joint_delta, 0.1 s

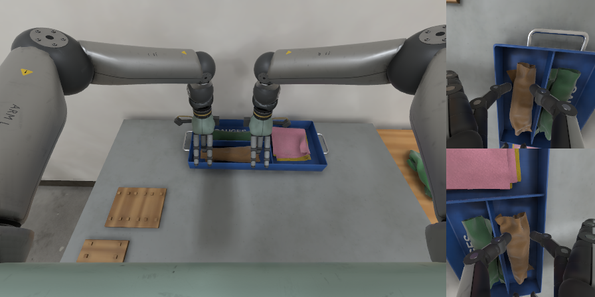R joints 99 19 -118 83 -69 16 -25, 558 -128 90, -10 -1 -99, -99 2 10, 31, tips 0 -25 145, 23 101 131, 0 23 146, -23 102 129. L joints 97 10 -117 76 -69 18 -25, 565 66 89, -10 0 -100, 99 -3 -10, 30, tips 0 25 145, 23 -101 130, 0 -23 147, -23 -102 129. Torso joints 814. Base. Head 0 54. Camera 130 0 670, 58 0 -82, 0 -100 0

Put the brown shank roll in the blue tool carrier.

R527520500550503492526504t500498500i500502498m500503500r500500501 L519523514551493484524505t500503500i500499499m500497500r500500500 B500500500 E499500
